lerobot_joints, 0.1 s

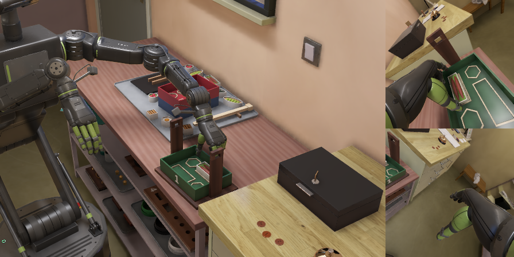R joints 94 18 -71 88 -122 96 -117, 559 -29 274, 0 0 -100, 100 0 0, 96, tips 15 -12 123, 21 106 124, 4 106 125, -13 107 122, -28 104 102. L joints 82 46 -89 57 88 -42 9, 680 350 88, 6 -12 -99, -99 8 -7, 71, tips 15 12 123, 15 -105 123, 6 -44 75, -10 -40 66, -21 -39 60. Torso joints 363. Base. Camera 1714 -603 1108, -64 55 -54, 65 76 0
{"right_j1.pos": 93.7, "right_j2.pos": 18.0, "right_j3.pos": -70.7, "right_j4.pos": 88.5, "right_j5.pos": -121.9, "right_j6.pos": 95.9, "right_j7.pos": -116.6, "right_grip.pos": 100, "right_thumb_x.pos": 15.0, "right_thumb_y.pos": -12.0, "right_thumb_z.pos": 123.1, "right_index_x.pos": 21.1, "right_index_y.pos": 105.6, "right_index_z.pos": 124.2, "right_middle_x.pos": 4.0, "right_middle_y.pos": 106.3, "right_middle_z.pos": 125.3, "right_ring_x.pos": -12.5, "right_ring_y.pos": 106.7, "right_ring_z.pos": 121.6, "right_little_x.pos": -28.1, "right_little_y.pos": 104.4, "right_little_z.pos": 102.2, "left_j1.pos": 82.2, "left_j2.pos": 45.7, "left_j3.pos": -88.8, "left_j4.pos": 57.1, "left_j5.pos": 88.4, "left_j6.pos": -42.0, "left_j7.pos": 8.7, "left_grip.pos": 74, "left_thumb_x.pos": 15.2, "left_thumb_y.pos": 11.9, "left_thumb_z.pos": 122.8, "left_index_x.pos": 15.4, "left_index_y.pos": -105.3, "left_index_z.pos": 123.5, "left_middle_x.pos": 5.9, "left_middle_y.pos": -43.6, "left_middle_z.pos": 74.8, "left_ring_x.pos": -10.3, "left_ring_y.pos": -40.0, "left_ring_z.pos": 65.9, "left_little_x.pos": -21.0, "left_little_y.pos": -38.6, "left_little_z.pos": 59.9, "t1.pos": 363.2, "forward.pos": 0.0, "left.pos": 0.0, "turn_left.pos": 0.0}

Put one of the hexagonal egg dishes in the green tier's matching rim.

{"right_j1.pos": 93.8, "right_j2.pos": 17.9, "right_j3.pos": -70.7, "right_j4.pos": 88.5, "right_j5.pos": -121.9, "right_j6.pos": 95.9, "right_j7.pos": -116.5, "right_grip.pos": 100, "right_thumb_x.pos": 14.9, "right_thumb_y.pos": -12.0, "right_thumb_z.pos": 123.1, "right_index_x.pos": 21.1, "right_index_y.pos": 105.6, "right_index_z.pos": 124.2, "right_middle_x.pos": 3.9, "right_middle_y.pos": 106.3, "right_middle_z.pos": 125.3, "right_ring_x.pos": -12.6, "right_ring_y.pos": 106.7, "right_ring_z.pos": 121.6, "right_little_x.pos": -28.2, "right_little_y.pos": 104.3, "right_little_z.pos": 102.2, "left_j1.pos": 82.7, "left_j2.pos": 49.7, "left_j3.pos": -89.4, "left_j4.pos": 62.1, "left_j5.pos": 85.9, "left_j6.pos": -41.9, "left_j7.pos": 13.9, "left_grip.pos": 47, "left_thumb_x.pos": 15.2, "left_thumb_y.pos": -5.9, "left_thumb_z.pos": 124.7, "left_index_x.pos": 15.4, "left_index_y.pos": -86.5, "left_index_z.pos": 125.4, "left_middle_x.pos": 5.9, "left_middle_y.pos": -43.6, "left_middle_z.pos": 74.7, "left_ring_x.pos": -10.4, "left_ring_y.pos": -39.9, "left_ring_z.pos": 65.9, "left_little_x.pos": -20.6, "left_little_y.pos": -38.6, "left_little_z.pos": 59.8, "t1.pos": 363.2, "forward.pos": 0.0, "left.pos": 0.0, "turn_left.pos": 0.0}
